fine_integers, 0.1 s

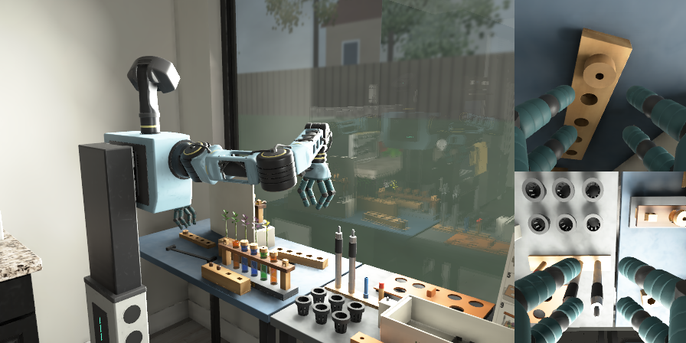R 383 -418 340, 0 0 -100, 0 100 0, 28, tips 18 -23 131, 19 22 131, -19 22 131, -19 -22 131. L 477 433 68, 8 -34 -94, 97 22 0, 39, tips 19 28 131, 19 -27 131, -19 -27 131, -19 27 131. Base. Camera -636 -1184 673, 69 70 -18, 71 -71 -2
38264,-41783,34019,-49,31412,77,2823,1826,-2251,13121,1857,2192,13116,-1857,2169,13088,-1857,-2233,13103,47696,43332,6801,17722,22265,-3155,3859,1894,2753,13087,1857,-2727,13149,-1857,-2726,13125,-1857,2709,13115,0,0,0

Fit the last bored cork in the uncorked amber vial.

38300,-41785,34001,-50,31416,79,2865,1815,-2269,13122,1857,2199,13112,-1857,2216,13082,-1857,-2289,13110,47698,43333,5832,17771,22327,-3101,3882,1899,2764,13086,1857,-2745,13147,-1857,-2759,13131,-1857,2741,13120,6,1,0
